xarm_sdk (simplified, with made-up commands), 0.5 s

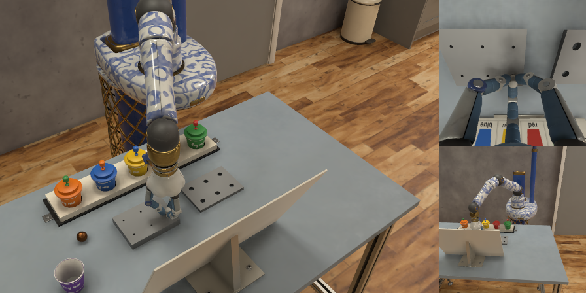R 575 -291 45, 0 0 -100, 48 88 0, 8, tips 0 -12 145, 11 6 146, -10 5 146. Base. Camera 1257 -663 949, -59 46 -66, 59 81 4
arm.set_servo_cartesian([574.9, -290.6, 44.8, 179.9, 0.2, 151.2])
arm.set_gripper_position(47)
arm.move_thumb(0.0, -11.7, 145.4)
arm.move_index(11.1, 6.4, 145.5)
arm.move_middle(-9.9, 5.4, 145.5)
base.move(0.0, 0.0, 0.0)

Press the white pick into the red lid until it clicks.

arm.set_servo_cartesian([568.8, -287.5, 77.6, 179.9, 0.2, 151.2])
arm.set_gripper_position(64)
arm.move_thumb(0.0, 7.2, 134.5)
arm.move_index(-13.7, -7.6, 127.6)
arm.move_middle(14.1, -8.4, 127.6)
